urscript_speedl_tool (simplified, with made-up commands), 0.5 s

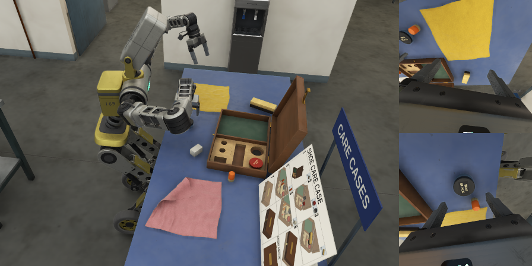R -30 947 1223, 3 96 29, -99 0 11, 91. L 36 808 1537, 33 92 -20, 53 0 85, 110. Base. Camera 1037, 2 66 75, 100 -3 0

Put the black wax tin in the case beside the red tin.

right: speedl(in_tool([0.024, 0.000, 0.098, -0.02, 0.00, -0.01]), a=5)
right: rq_move(45)
left: speedl(in_tool([0.000, 0.000, 0.000, 0.00, 0.00, 0.00]), a=5)
left: rq_move(0)
set_base([0.000, 0.000, 0.000])
